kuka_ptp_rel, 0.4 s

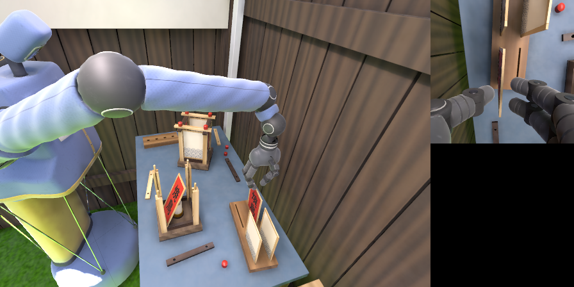R joints 122 17 -135 73 -67 39 -49, 938 -195 1011, -2 -1 -100, -98 -19 2, 20, tips 0 -22 177, 15 20 178, -15 20 178. Torso joints 590. Base. Camera 735 -776 1626, 4 80 -60, 100 -1 5

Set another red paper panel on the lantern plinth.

PTP_REL {A1 -3.39, A2 1.57, A3 3.46, A4 -0.01, A5 -1.74, A6 -4.08, A7 -0.67}
GRIP(19.9)
